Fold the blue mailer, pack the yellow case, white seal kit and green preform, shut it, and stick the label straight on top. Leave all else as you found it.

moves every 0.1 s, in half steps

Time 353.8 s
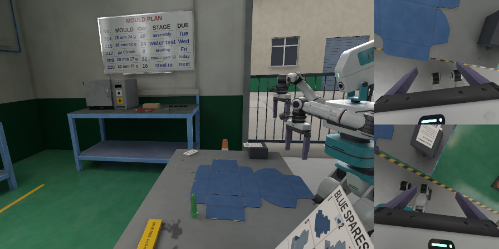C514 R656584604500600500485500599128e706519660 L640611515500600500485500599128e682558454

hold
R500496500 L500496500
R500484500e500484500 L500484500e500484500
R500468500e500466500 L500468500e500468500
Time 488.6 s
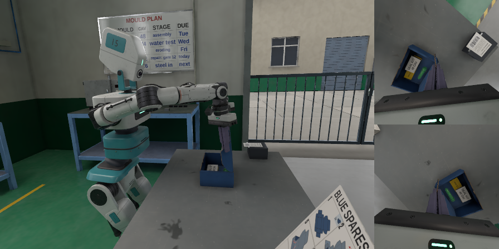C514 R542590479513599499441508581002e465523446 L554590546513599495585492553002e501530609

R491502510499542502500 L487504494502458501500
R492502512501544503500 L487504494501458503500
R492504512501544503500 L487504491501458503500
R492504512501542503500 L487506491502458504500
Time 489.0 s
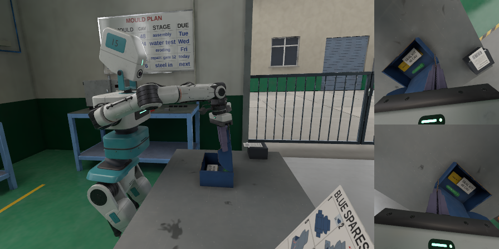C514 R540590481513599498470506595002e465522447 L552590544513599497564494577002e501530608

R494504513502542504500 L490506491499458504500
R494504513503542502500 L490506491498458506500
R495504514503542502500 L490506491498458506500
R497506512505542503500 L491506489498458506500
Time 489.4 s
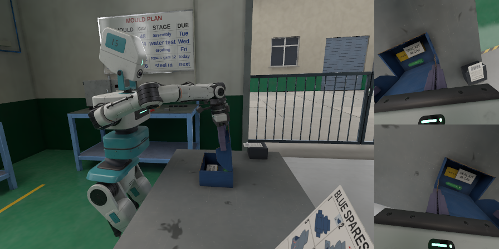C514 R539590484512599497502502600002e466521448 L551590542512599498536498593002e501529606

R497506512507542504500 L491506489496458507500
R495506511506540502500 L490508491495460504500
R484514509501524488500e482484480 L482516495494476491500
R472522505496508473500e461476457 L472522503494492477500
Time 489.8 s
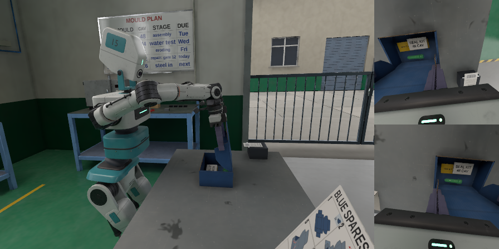C514 R537591486519598496524499597002e465519447 L548591540520598496514501599002e501528608

R468528505495502468500 L467528506494498469500
R471530504495500468500 L469532506492500468500e490494554
R473532504494500469500 L472534505493502471500
R473534504493500471500 L474536507495500472500
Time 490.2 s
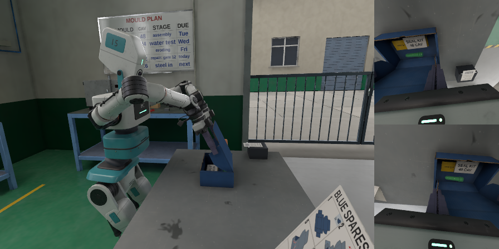C514 R531596487547588491524497597002e455514438 L541596542546588491514502599002e499527620

R474536502493500471500 L474538507493500471500
R476538503493500471500 L477540506493502471500
R479538503493500471500 L479542505495502472500
R482540502493500471500 L481544507495500472500
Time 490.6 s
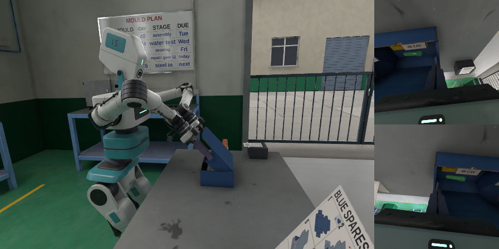C514 R526603488569572487522496597002e455517436 L537602542569572487515503599002e499530623

R484540502493500471500 L482544505493500471500
R487540501495502472500 L485544504495500472500
R492532502496502478500e530546516 L489536502496500481500e509536480
R496524499497500483500e523534516 L493530503496502488500e503526485
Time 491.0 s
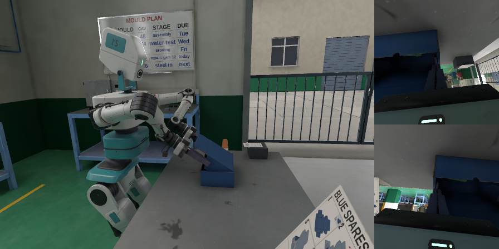C514 R524610489583554484521495598002e462529438 L534609543583554484516505599002e502540618

R497522505498500489500e525514527 L494526501498502489500e503520485
R496524507499500490500e544456588 L494526501499500490500e502506472
R499516502497500493500e540430602 L496520502499500494500e505496475
R500508500497500501515e516454559 L497512501499502502515e504492491
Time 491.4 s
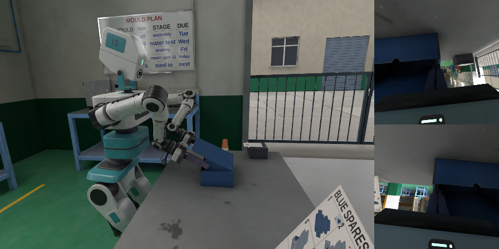C514 R523613489588545484521495598002e470524452 L533612543588545483516505599002e503542612

R501502498e500480514
R501502498e497490501
hold
hold
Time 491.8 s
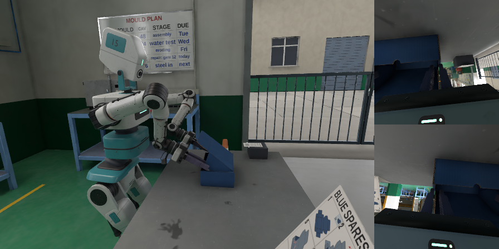C514 R523613489587546484521495598017e470522455 L533613543587547483517505598017e503542612

hold
hold
R484498499502500516500e480486469 L487498505503500514500
R460492499506500538500e447470428 L464492514508500534500
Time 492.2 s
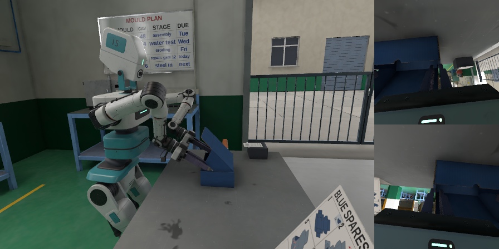C514 R521613489583554484522496597017e468521452 L531613544583554484516505599017e502540613

R452484475509500547500e412472390 L465486537511500544500
R460482437511500544523e384490368 L486484568510500543540
R476482431521500536500e370516371 L509486569511512534540
R487476455538504530500e376540395 L520490545512532525540
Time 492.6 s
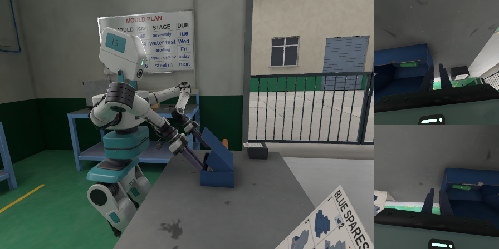C514 R513608478562578493524490596017e445519426 L529610556563576484522501597025e496528632

R495472479548508525500e396554422 L524496518513544516540
R499472494550508522500e421546449 L524498500514550512534
R500474500551508520500e440536467 L523500491513552509500
R501470503551510520500e454526479 L522500488513552506500e488492514
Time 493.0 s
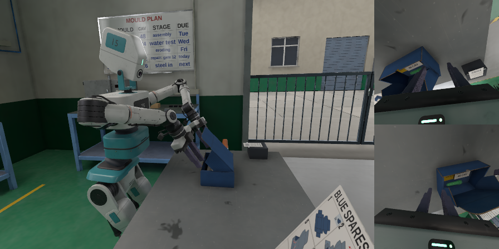C514 R513602476549585521535459584040e426528414 L534609556548583471556496583070e489524643

R501470506551510520500e464522485 L521500487514552507500e498508511
R502468508551510520500 L521500487514554507500
R501466506553510521500 L521500490514554507500
R499464504554510520500 L520500492513554506500
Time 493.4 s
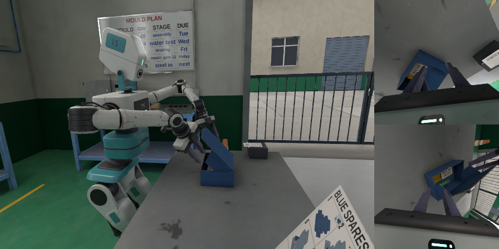C514 R513594477540577550549437560040e420534411 L539609554530588465584493554070e489525643

R502462504554510520500 L518500491513552509500
R502462504551508520500 L517502492513552509500
R502462504551508520500 L518500491513554506500
R502460504554510520500 L519500493513554506500
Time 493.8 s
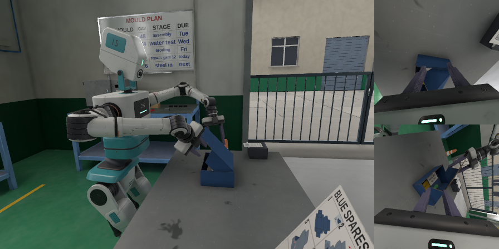C514 R514586478534558574562427529040e419539410 L543609552511593465599495516070e494529637

R503460502554510520500 L518502491514552507500
R506458499551510520500 L518506488514552507500
R506458499551510520500 L513516485509542504500
R506458499554510520500 L505526479503522502500
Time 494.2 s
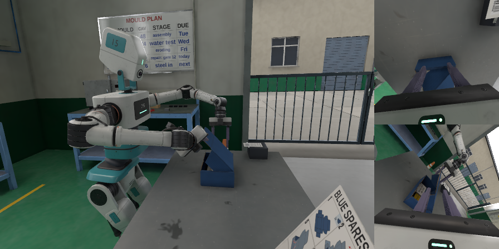C514 R515577478533530589574433495040e419544409 L546611549495596472598500483070e499534624

R504468498540506515500 L498530477502508501500
L497528479
R500496500 L499526487501500498500
R499500502500500500500 L499524494
